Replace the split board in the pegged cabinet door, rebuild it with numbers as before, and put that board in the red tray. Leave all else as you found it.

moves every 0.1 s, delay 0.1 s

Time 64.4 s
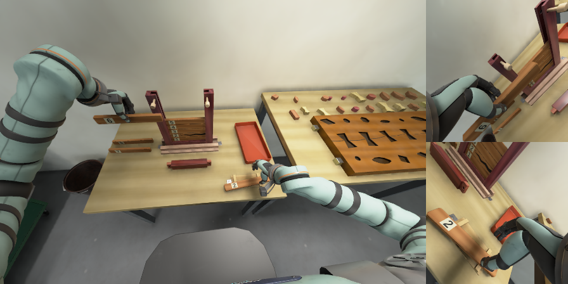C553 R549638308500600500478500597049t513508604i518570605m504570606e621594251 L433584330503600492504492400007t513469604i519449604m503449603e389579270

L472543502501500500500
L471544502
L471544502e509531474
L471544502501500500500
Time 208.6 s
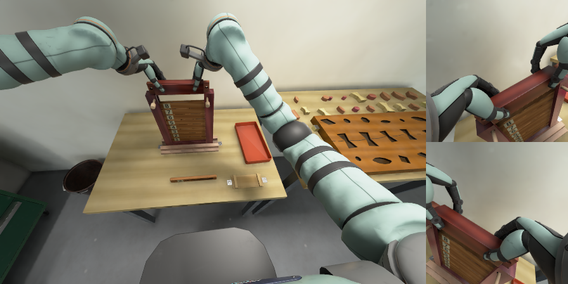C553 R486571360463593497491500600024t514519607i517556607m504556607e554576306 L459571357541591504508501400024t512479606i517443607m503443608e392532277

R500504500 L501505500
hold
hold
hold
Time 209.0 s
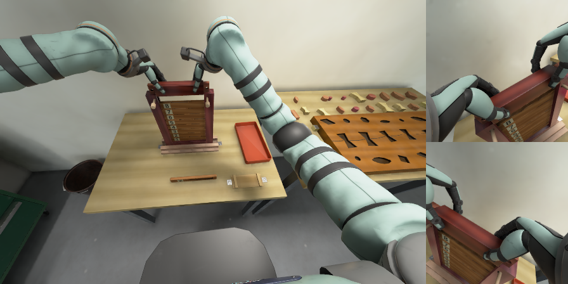C553 R486571361463593497491500600024t514519607i517556607m504556607e554576307 L458572358541591504508501400024t513479606i517443607m503443608e392532278

R500506500500500500500 L501505500
R500510500 L501509499
R500511500 L501511499
R500512500 L501512500t497490497
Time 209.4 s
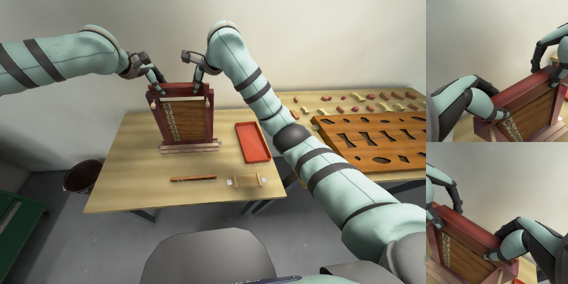C553 R486574361463593497491500600024t514519607i517556607m504556607e554578306 L458574358541591504508501400024t513479606i517443607m503443608e392533278

R500512500 L501512499t498485494
R500512500 L501512499t498482493
R500512500500500500500 L501513498t499477492
R500511499 L501513498t500470489
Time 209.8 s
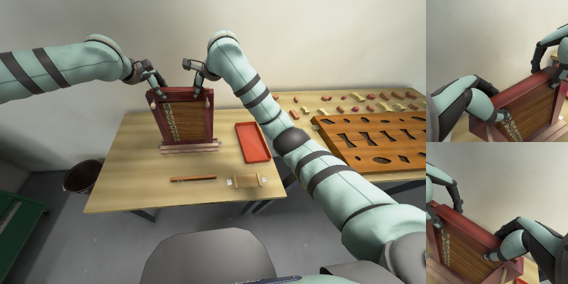C553 R486578361463593497491500600024t514519607i517556607m504556607e555580305 L459578358541591504508501400024t513481605i517444607m503444607e391535278

R500511499 L500512498t501467488
R500510500 L500511498
R500507500 L501507499
R499507500500500499500 L501506500499499500500
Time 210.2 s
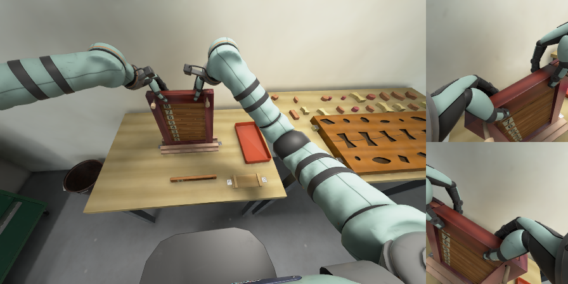C553 R486581361463593497491499600024t514520607i517556607m504556607e556582305 L458581358541591505508501400023t513478605i517442607m503442608e391537279

hold
hold
Rt497506498i500489497m500489496 Lt500476492i500511497m500510497
Rt499502499i500496499m500496499 Lt500492498i500504499m500503499
Rt500499500i500501500m500501500 Lt500501500i500499500m500499500
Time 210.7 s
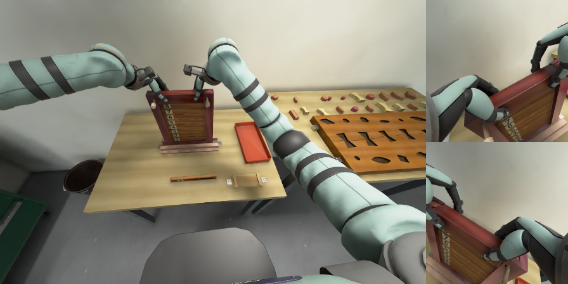C553 R486581361463593497490499600024t514519607i518556607m504555607e556582305 L458581358541591505509501400024t513478605i518442607m503442608e391537279

Ri500502500m500502500 Lt500501500i500499500
Rt501500500i500503500m500503500 Lt499501500i500498500m500498500
Rt500500499i500503500m500503500 Lt500501500i500497500m500497500
Rt500497499i500505500m500505500 Lt500504499i500493499m500494499
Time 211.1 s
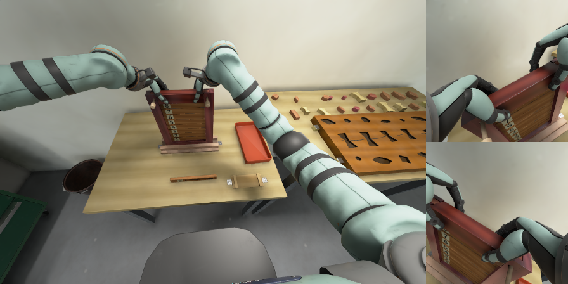C553 R486582360464593497490500600029t515516607i518558607m504557607e556583303 L459583358541591504509500400029t513482605i518440607m503440607e391537278

Rt499495498i500507499m500508499 Lt500509499i500491499m500492498
Rt498493498i500509499m500510499 Li500494499
Rt499497499i500506499m500506499 Lt500504500i500498499m500497499
Ri500503499m500502499 Lt500499500
